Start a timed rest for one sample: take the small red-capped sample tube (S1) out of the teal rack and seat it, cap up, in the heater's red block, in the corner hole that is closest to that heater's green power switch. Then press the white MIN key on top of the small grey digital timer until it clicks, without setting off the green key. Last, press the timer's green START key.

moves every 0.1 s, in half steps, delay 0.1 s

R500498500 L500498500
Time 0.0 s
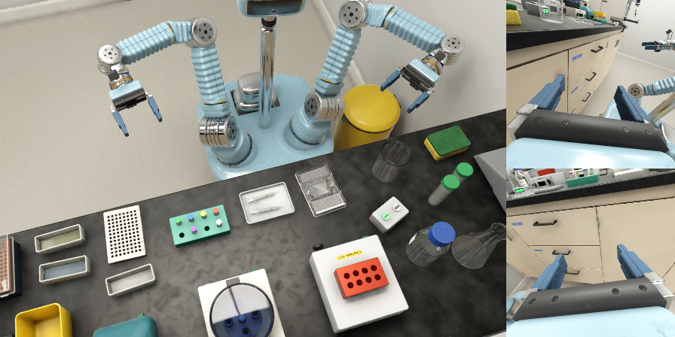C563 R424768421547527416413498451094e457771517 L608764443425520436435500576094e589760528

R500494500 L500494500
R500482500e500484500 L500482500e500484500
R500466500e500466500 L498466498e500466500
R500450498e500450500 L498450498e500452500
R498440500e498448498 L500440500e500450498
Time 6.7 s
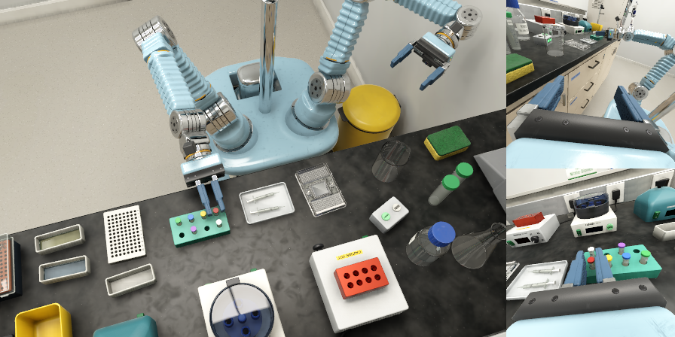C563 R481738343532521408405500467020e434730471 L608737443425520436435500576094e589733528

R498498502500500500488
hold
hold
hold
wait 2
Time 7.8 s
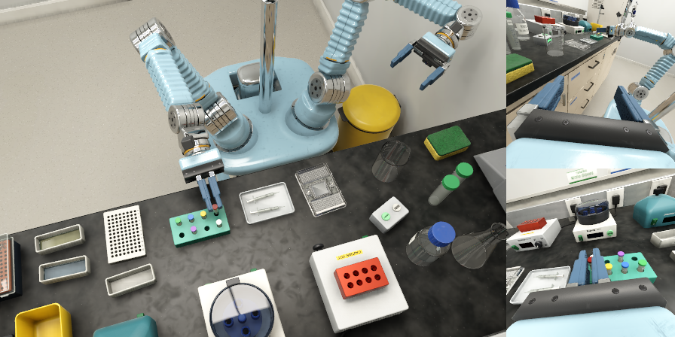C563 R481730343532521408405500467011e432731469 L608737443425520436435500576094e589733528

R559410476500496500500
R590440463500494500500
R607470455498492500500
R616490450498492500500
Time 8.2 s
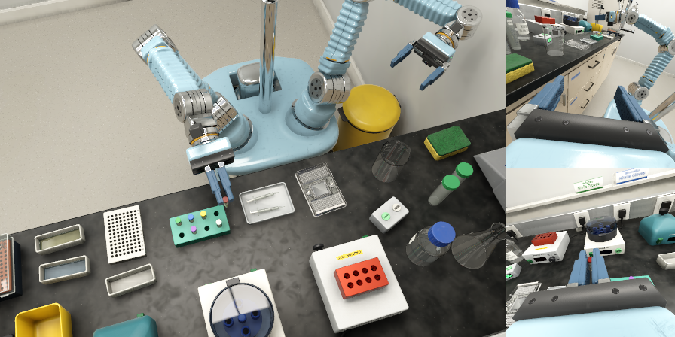C563 R491714339534521408406500465011e437728460 L608737443425520436435500576094e589733528

R618496449498490500500
R618496451498490500500
R618496451498490500500
R618496451498492500500
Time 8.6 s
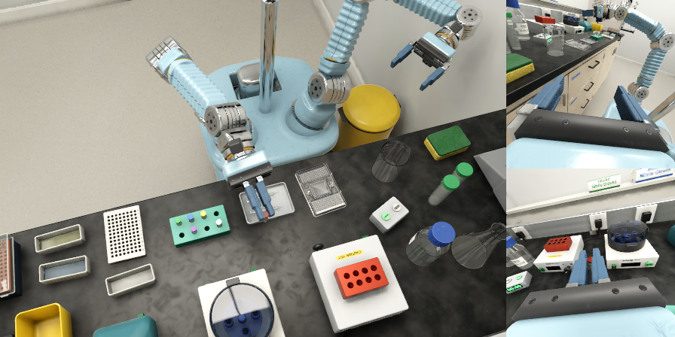C563 R512713329539521410408500460011e448725446 L608737443425520436435500576094e589733528

R618496451500492500500
R615494452500492500500
R615494452498490500500
R615496452498490498500
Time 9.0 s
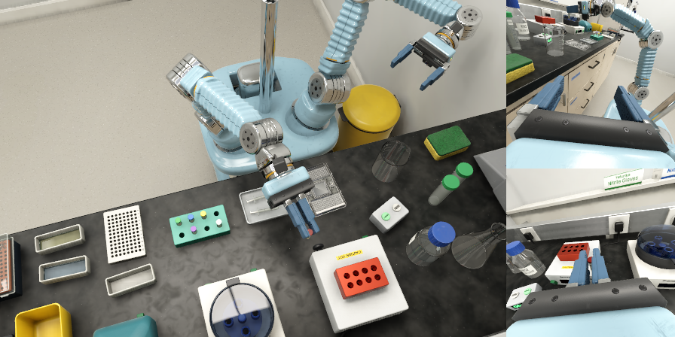C563 R535713320544522413411500455011e464726431 L608737442426520436435500576094e589733528

R613496452498490500500
R609496455498492500500
R595498460498492500500
R568504470
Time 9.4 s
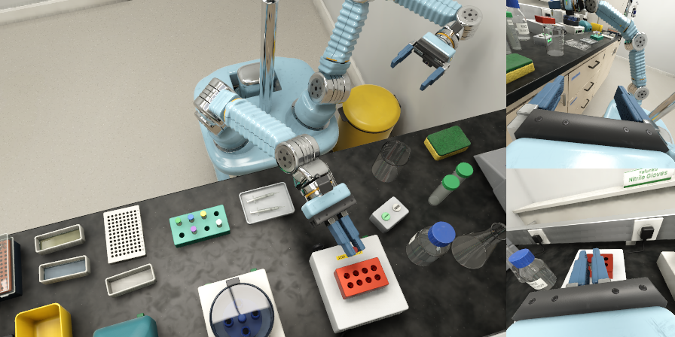C563 R556713310549522415413500450011e482734416 L608737442426520436435500576094e589733528

R541512481
R518508492
hold
hold
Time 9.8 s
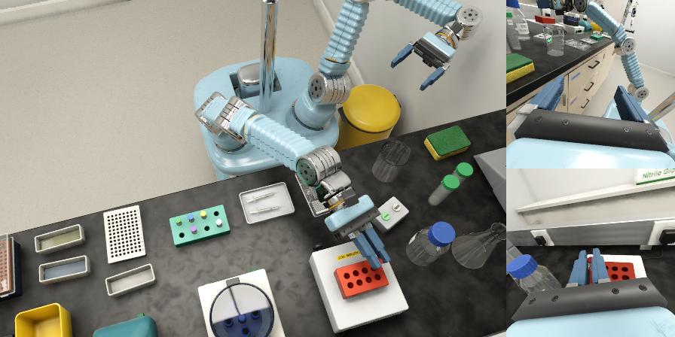C563 R567715306551521416415500448011e492740410 L608737443425520436435500576094e589733528

hold
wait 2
R495496503
hold
hold
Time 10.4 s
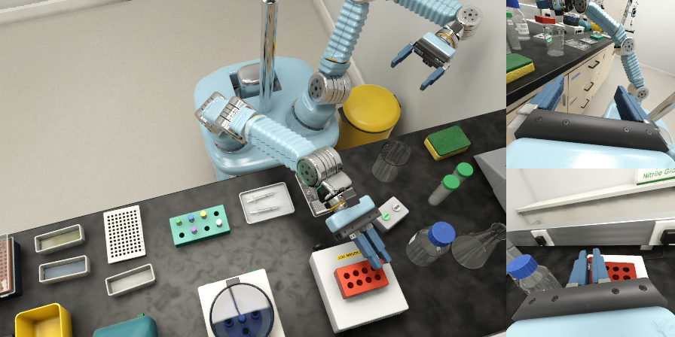C563 R567715306551521416415500448011e493740410 L608737443425520436435500576094e589733528

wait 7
R496500501
R494504501
R494508501
R496510501
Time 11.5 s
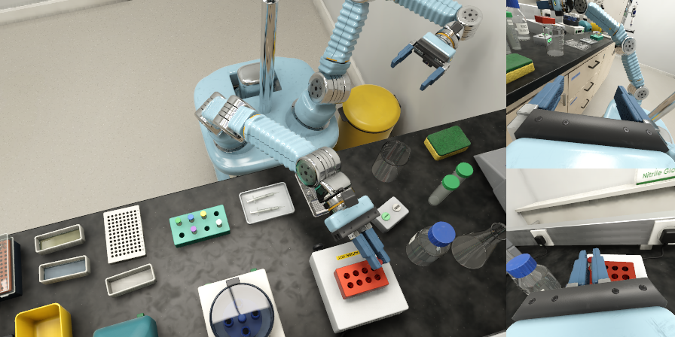C563 R566716306551521416415500448011e492740410 L608737443425520437435500576094e589733528

R498510502
R496510501
R496510501
R496510499
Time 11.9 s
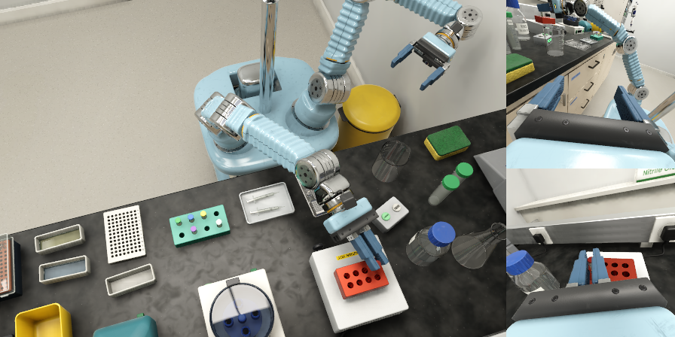C563 R566718306551521416415500448011e490739411 L608737443425520437435500576094e589733528

R498512502
R498510502
R498510502
R498508502
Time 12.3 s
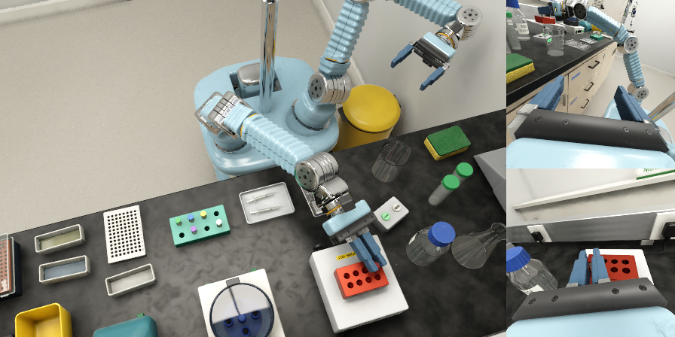C563 R566721306551521416415500448011e488738412 L608737443425520437435500576094e589733528

R498510502
R498510502
R498510502
R498512502
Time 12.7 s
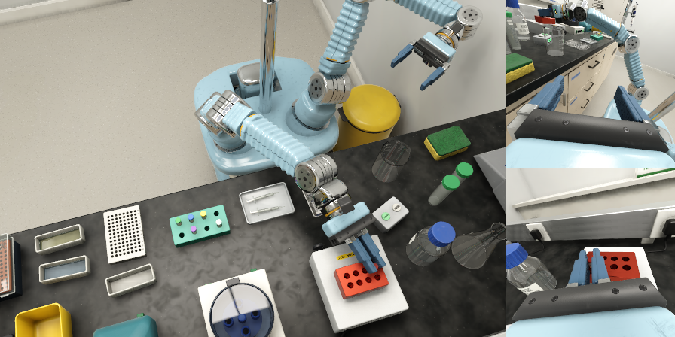C563 R566723306551520416415500448011e487737412 L608737443425520437435500576094e589733528

R498496500
hold
hold
hold
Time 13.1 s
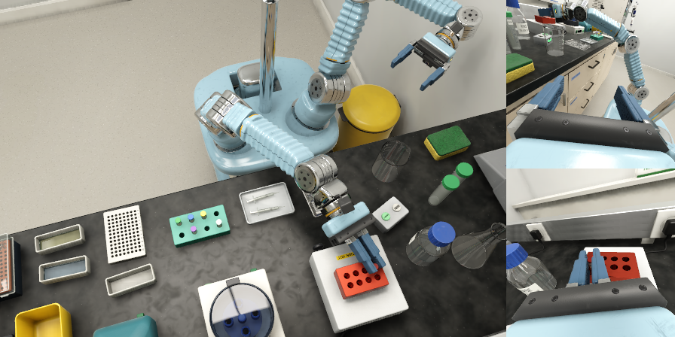C563 R566723306551521416415500448011e487737412 L608737442425520437435500576094e589733528

hold
R498498502
R498498502500500500509
hold
hold
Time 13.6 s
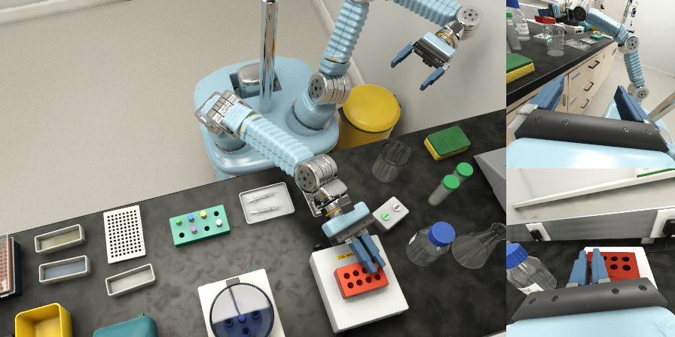C563 R566723306551521416415500448014e487737412 L608737443425520436435500576094e589733528

hold
R494490509
R484478523
R480472541504500499509
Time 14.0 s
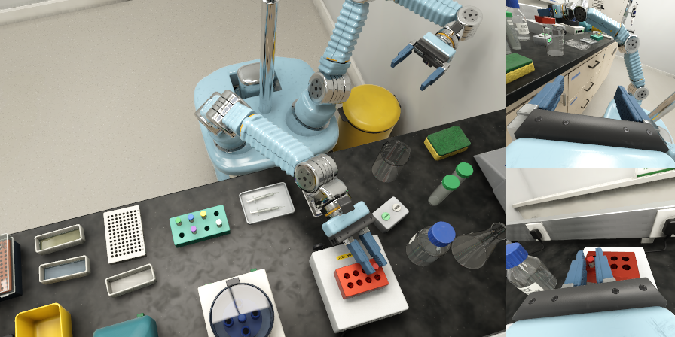C563 R566722306551521416415500448020e487737412 L608737442425520437435500576094e589733528

R486480554512502501500
R501500566521506505519
R516520575531510509500
R522530583537512508522
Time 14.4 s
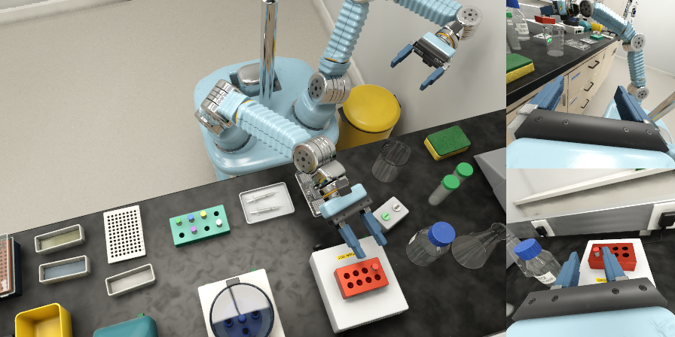C563 R564721316549529418413503450048e484733418 L608737443425520437435500576094e589733528

R525534588541512509500
R525536588541512509521
R526536586541512509500
R524536575539512509515
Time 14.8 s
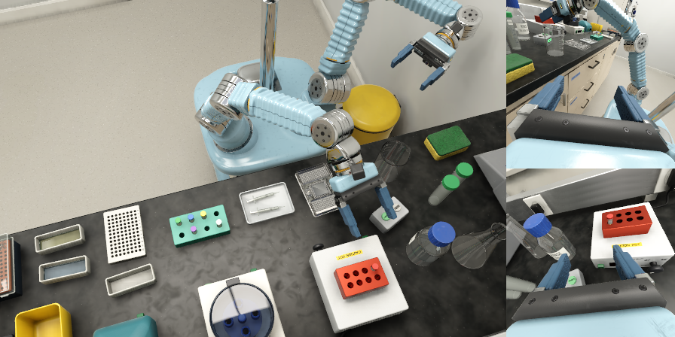C563 R569727332540552424409509459083e489732422 L608737443425520437435500576094e589733528

R522532558533510508500
R519528533525506506500
R520528511514504503500
R517522496
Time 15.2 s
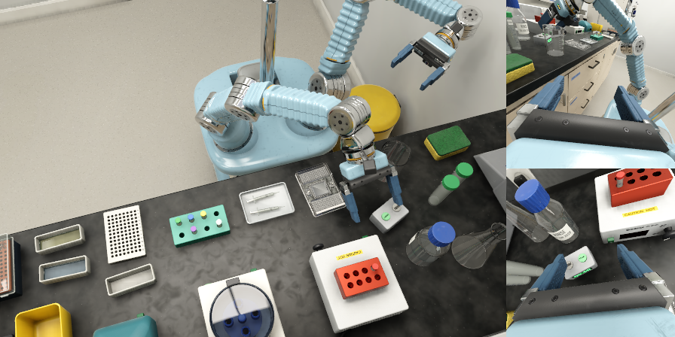C563 R574733342533567434407513466094e498734422 L608737443425520436435500576094e589733528

R510512494
hold
hold
hold
R500496500
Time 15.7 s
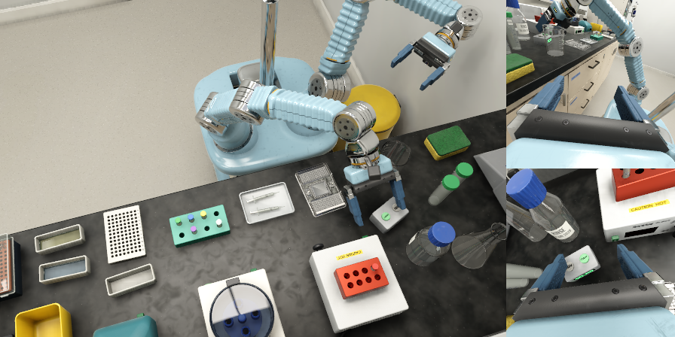C563 R576736341533568434407513467094e501736421 L608737443425520436435500576094e589733528

R502498498
R505500497
R502504498
R500508500
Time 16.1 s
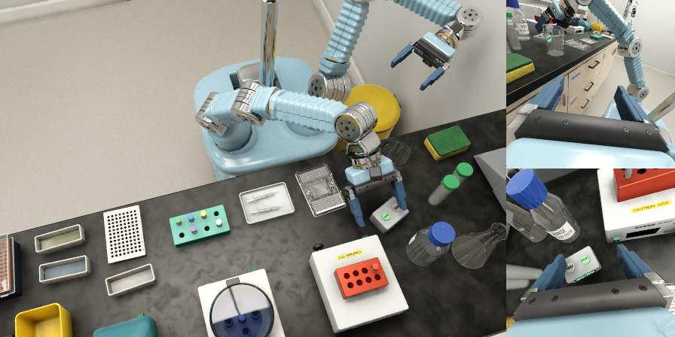C563 R577737340533568434407513467094e502737420 L608737443425520436435500576094e589733528

R498510502
R498510502
R498510502
R498510502
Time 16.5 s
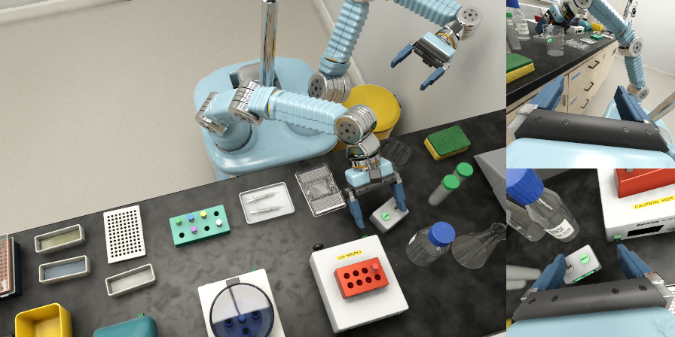C563 R577739340533568434407513467094e501736421 L608737443425520437435500576094e589733528

R498512500
R498496502500500500500
R498496500
hold
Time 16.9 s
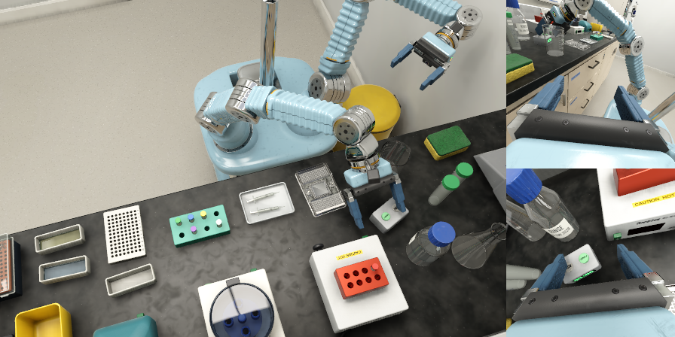C563 R577739340534567434407514467094e499735421 L608737443425520437435500576094e589733528

hold
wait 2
R500490502501500504500
R496482499
R488480491
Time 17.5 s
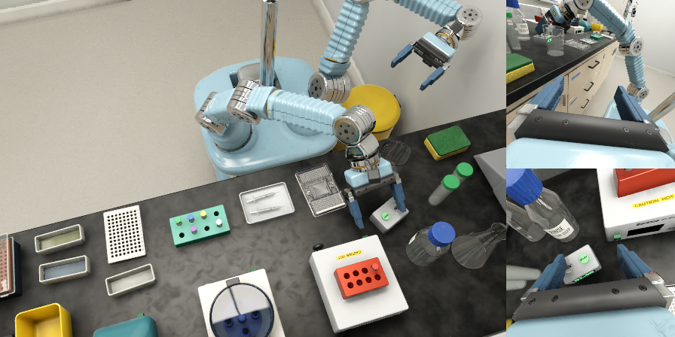C563 R577739340533568434407514467094e500736420 L608737443425520436435500576094e589733528

R471482481
R463488475
R465494476
R473500484
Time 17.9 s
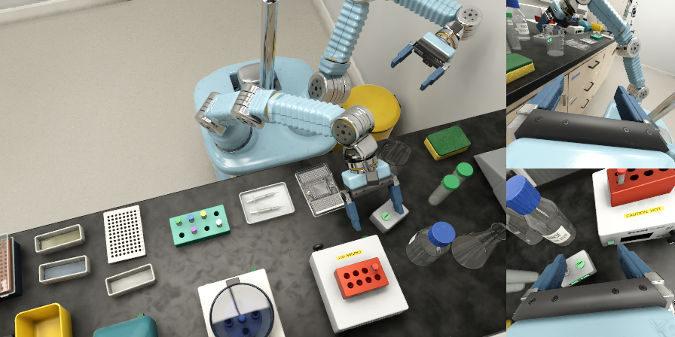C563 R573736337532569435406512467094e502738419 L608737443425520437435500576094e589733528

R484504490
hold
R496498499
hold
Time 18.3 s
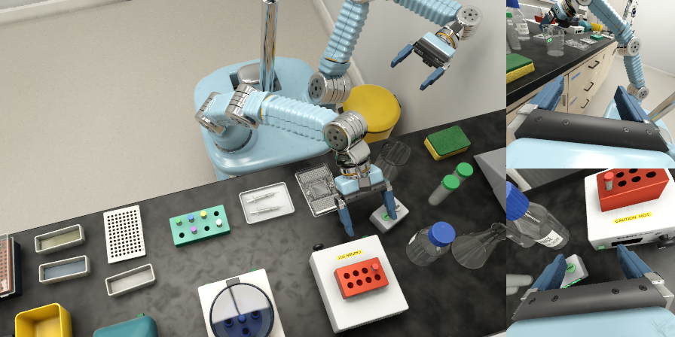C563 R570737334532569435406512467094e499737418 L608737443425520436435500576094e589733528

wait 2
R498498502
R498502502
R498506502
R498510502
R498512502
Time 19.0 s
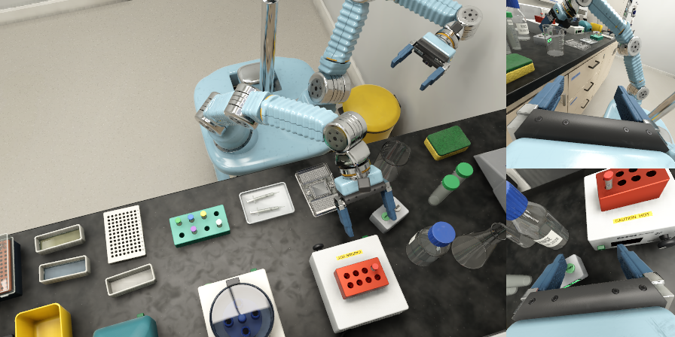C563 R570737334532568435406512467094e498737418 L608737443425520437435500576094e589733528

R498510502
R496510501
R498514502
R498496502
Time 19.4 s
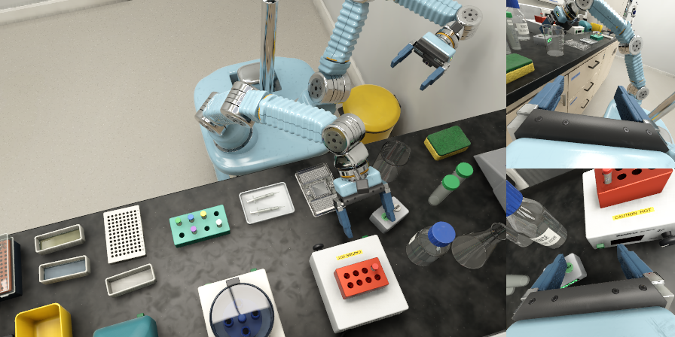C563 R570739334533568434406513467094e496736418 L608737443425520436435500576094e589733528

hold
hold
hold
hold
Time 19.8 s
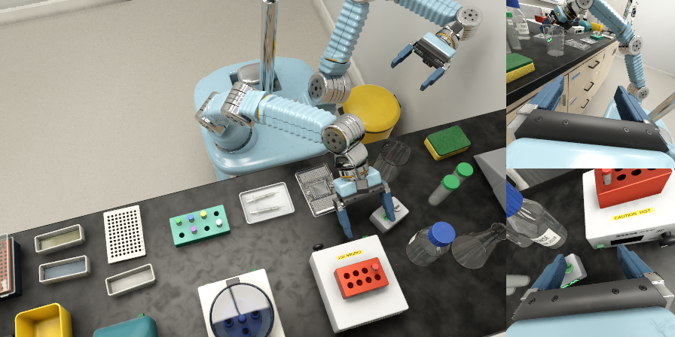C563 R570739334533568435406513467094e496736418 L608737442425520437435500576094e589733528

hold
R500486502
R500474502
R500476502
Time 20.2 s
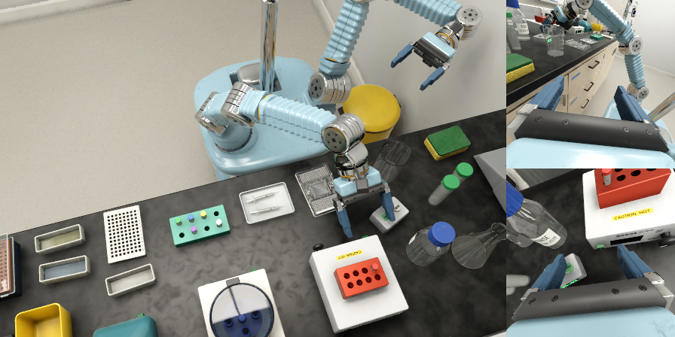C563 R570738334532568434406513467094e497736418 L608737443425520436435500576094e589733528

R498486502
hold
hold
hold
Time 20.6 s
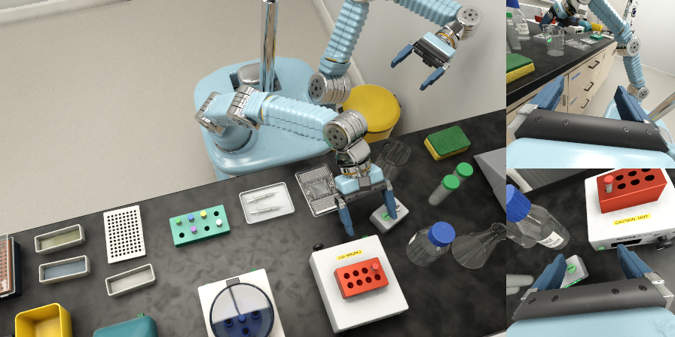C563 R570736334532568435406512467094e500738417 L608737443425520436435500576094e589733528

R498476502
R494456507498500498500
R488440524493500496500
R476436544487500493500
